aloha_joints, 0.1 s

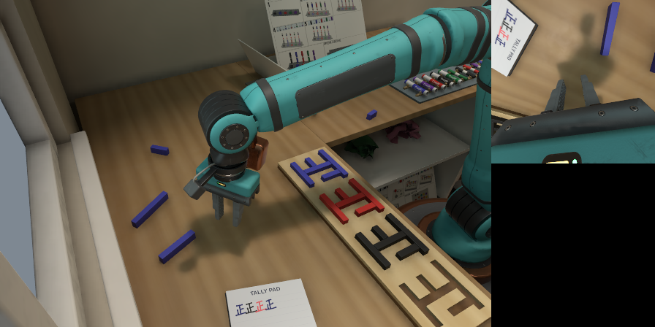R joints -59 16 88 2 74 133, 442 658 86, 0 5 -100, 96 28 1, 30. Base. Camera 92 987 644, 51 -56 -66, -74 -67 -1
[-1.038, 0.275, 1.537, 0.028, 1.286, 2.320, 0.27, 0.000, 0.000, 0.000]

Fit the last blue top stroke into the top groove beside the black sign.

[-1.014, 0.382, 1.403, 0.035, 1.295, 2.487, 0.27, 0.000, 0.000, 0.000]
